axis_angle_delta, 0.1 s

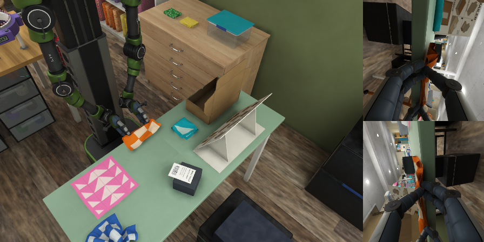R 358 -91 5, 98 6 -19, -19 0 -98, 0, tips 0 -5 146, 12 5 148, -12 6 148. L 356 46 6, 98 -7 -19, 19 0 98, 0, tips 0 5 147, 12 -6 148, -12 -2 146. Base. Camera 1192 -524 1204, -45 46 -77, 70 71 2

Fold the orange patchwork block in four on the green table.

right position: 0.0 0.0 0.2; rotation: 0.02 1.00 -0.01 1.1; thumb: 0.0 1.5 -0.8; index: 0.0 -1.3 -0.6; middle: 0.0 -1.4 -0.7
left position: 0.0 0.1 0.1; rotation: 0.03 1.00 0.02 1.1; thumb: 0.0 -1.6 -0.8; index: 0.0 1.5 -0.7; middle: 0.0 1.0 -0.5
base: 0.0 0.0 0.0
